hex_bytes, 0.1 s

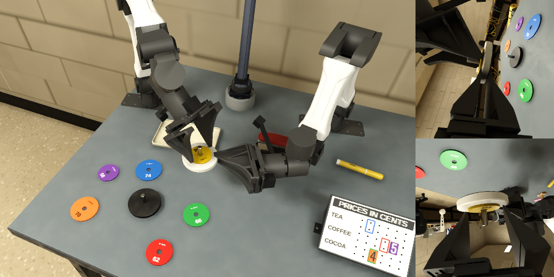R -23 554 488, 55 68 -49, 65 1 76, 62. L 23 574 488, -99 1 -11, 1 100 1, 12. Camera 711, 0 72 69, 100 1 0

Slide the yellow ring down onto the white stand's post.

7C97E87FA80880880B2C5800800800800800800FA6
